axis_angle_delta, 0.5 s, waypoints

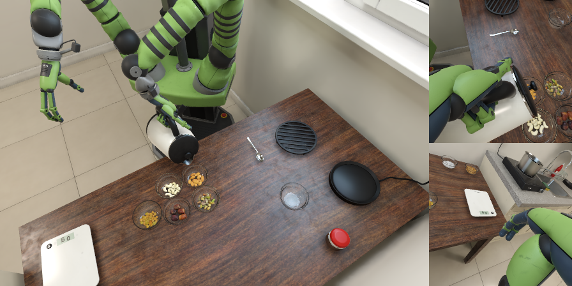R 539 -181 304, 0 0 -100, 100 0 0, 118, tips 15 -28 141, 23 110 144, 6 110 144. L 530 139 207, 59 -4 -80, 62 -61 49, 0, tips 73 -112 92, 22 -36 59, 5 -37 56. Camera 971 483 915, -53 -18 -83, -27 96 -4

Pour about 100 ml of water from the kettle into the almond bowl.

right position: 0.0 0.0 0.0; rotation: -0.22 -0.92 -0.33 0.1
left position: 0.0 0.2 0.1; rotation: -0.37 0.93 -0.07 2.3; thumb: 0.0 0.0 0.0; index: 0.1 -0.3 -0.1; middle: 0.0 -0.3 -0.3
